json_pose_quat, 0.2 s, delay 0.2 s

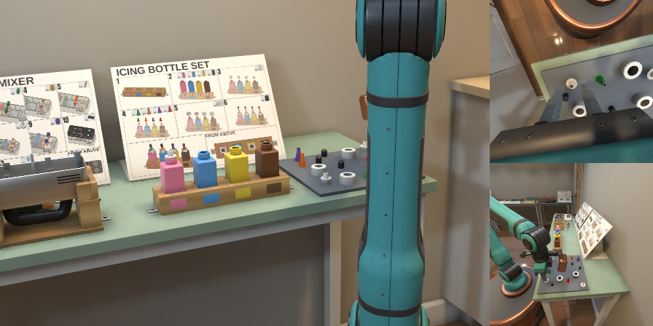R 297 -358 67, 0 0 -100, 39 92 0, 36. Camera -494 848 506, 70 -64 -31, -68 -73 -4
{"arm": {"position": [0.297, -0.358, 0.067], "rotation": [0.001, -0.198, -0.980, 0.001], "gripper": 0.036}}

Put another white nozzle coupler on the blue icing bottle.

{"arm": {"position": [0.298, -0.358, 0.056], "rotation": [0.001, -0.198, -0.980, 0.002]}}
